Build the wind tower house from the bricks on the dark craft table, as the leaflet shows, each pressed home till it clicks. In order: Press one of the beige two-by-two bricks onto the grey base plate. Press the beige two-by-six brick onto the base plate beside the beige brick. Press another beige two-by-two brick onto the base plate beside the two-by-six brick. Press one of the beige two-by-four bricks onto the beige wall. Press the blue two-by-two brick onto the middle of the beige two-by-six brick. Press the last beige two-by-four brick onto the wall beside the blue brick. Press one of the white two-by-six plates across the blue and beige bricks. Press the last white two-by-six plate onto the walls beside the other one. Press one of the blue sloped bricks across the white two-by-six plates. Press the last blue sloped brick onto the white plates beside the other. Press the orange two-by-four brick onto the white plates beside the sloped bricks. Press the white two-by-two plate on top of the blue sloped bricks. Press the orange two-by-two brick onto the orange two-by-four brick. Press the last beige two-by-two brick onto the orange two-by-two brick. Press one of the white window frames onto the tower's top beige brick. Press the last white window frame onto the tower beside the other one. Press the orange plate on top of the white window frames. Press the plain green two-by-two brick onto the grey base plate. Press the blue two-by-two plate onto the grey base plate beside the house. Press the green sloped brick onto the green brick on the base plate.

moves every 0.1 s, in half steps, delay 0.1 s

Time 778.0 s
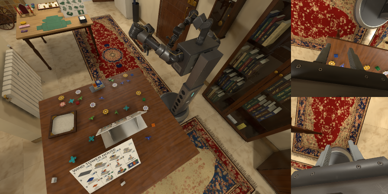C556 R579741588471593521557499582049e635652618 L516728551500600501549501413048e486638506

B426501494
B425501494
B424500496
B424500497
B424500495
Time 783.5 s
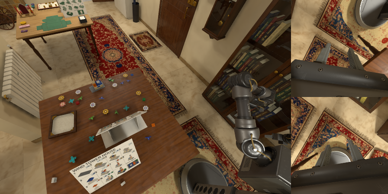C556 R768743316509594533597500474049e812651273 L711729363500600500435500424048e655637373

B456504437
L500504502 B460503444
B463503450
R498502504 B467502455
B472502463
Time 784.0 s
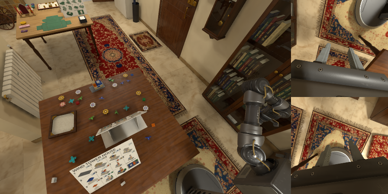C556 R769743281517594530588500452049e801651228 L725730340500600500419500442048e673637363

L498502502 B476502469
B480501475
B485501483
R500504504 B490501489
R500504504 B495501493
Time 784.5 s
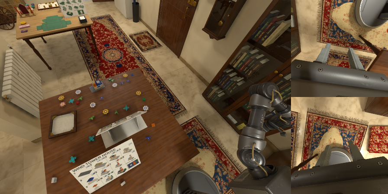C556 R765742263520594528581500442049e791651206 L728729327500600500412500452048e679637356

L500504502 B498501498
B496501499
B490501500
B484501503
B479501507
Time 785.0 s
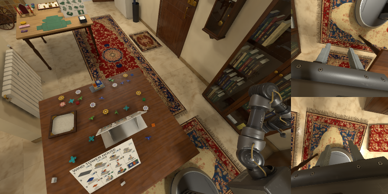C556 R764743260520594527580500441049e788651203 L727730325500600500412500453048e678637354

B474500511
B469500514
B464500516
B460499517
B454499519
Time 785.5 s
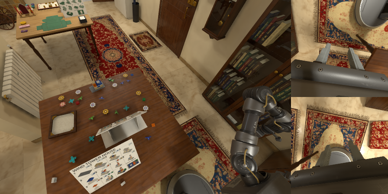C556 R750743254520594528581500441049e775651197 L713730319500600500412500453048e665637347

B450498518
B446498518
B443498517
B440498515
B436497516
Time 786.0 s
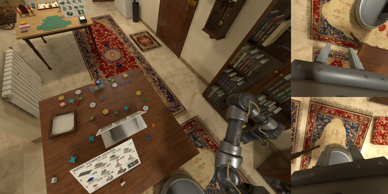C556 R723743245519594529583500445049e751651190 L684730308500600500414500449048e634637335

B432497515
B431497513
B429498512
B428498511
B426498511
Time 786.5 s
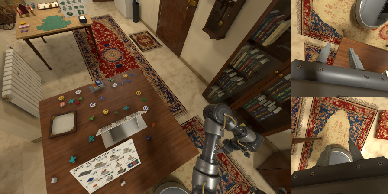C556 R689743231518594530586500450049e719651178 L646729292500600500417500444048e595637316

B426498512
B425498512
B424498512
B424498511
B425498511
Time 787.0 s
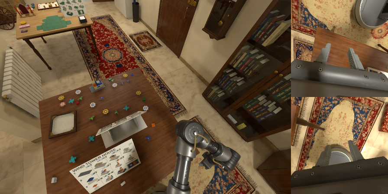C556 R653743213516594530589500454049e686651161 L606730271500600500420500440048e554637292

B427498511
B429499510
B430499509
B432499511
B435499512
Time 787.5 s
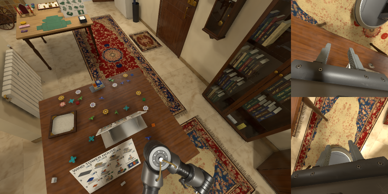C556 R618743193515594531591500458049e654651142 L570730249500600500423500436048e516637268

B437499510
B441499509
B444499509
B449499508
B452499506
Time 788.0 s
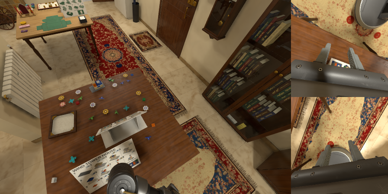C556 R590743175513594532593500462049e627651126 L538729229500600500426500433048e484637246

B457499505
B462500504
B466500503
B472500503
B477500503
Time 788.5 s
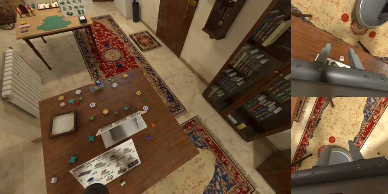C556 R571743162512594532594500465049e610651114 L518729215500600500428500431048e464637230

B481500502
B487500502
B493500502
hold
B502500508
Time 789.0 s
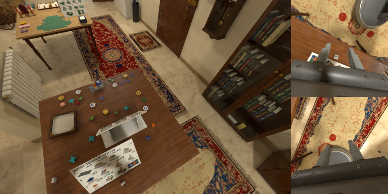C556 R564742156512594532594500465049e603651109 L511729208500600500428500430048e456637223

B506500518
B510500529
B514500537
R498502504 L498504502 B517501546
B520501555
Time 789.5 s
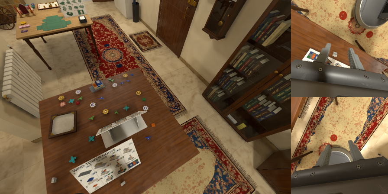C556 R562743163510594533596500470049e604651120 L506729212500600500432500427048e449637224

R498502502 L498502502 B524501561
B526502567
B528502575
L498504500 B530502578
B531502580
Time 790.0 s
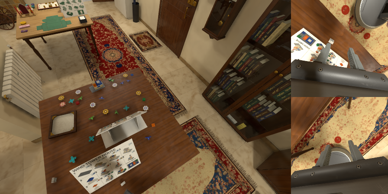C556 R547743190502594534600500495049e599651156 L482729224500600500452500412048e425637222

L498502500 B532503584
R498502500 B532503585
B532503583
B531503580
B531503579
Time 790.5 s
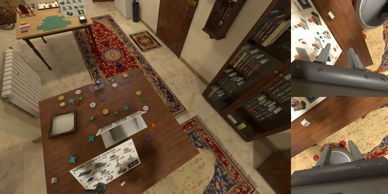C556 R521743218492594533597500525049e580651201 L448730231500600500480500402048e395637211

B530503574
B527502568
R502502498 B525502562
L502502498 B522502555
B519502547
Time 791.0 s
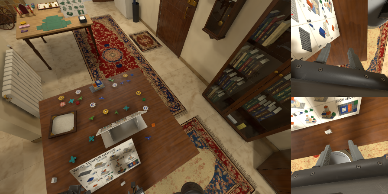C556 R491743235483594530587500550049e553651234 L418730228500600500507500400048e371637194

B516501538
R502502500 L502502500 B512501528
B508501521
L504500500 B504501512
R504500498
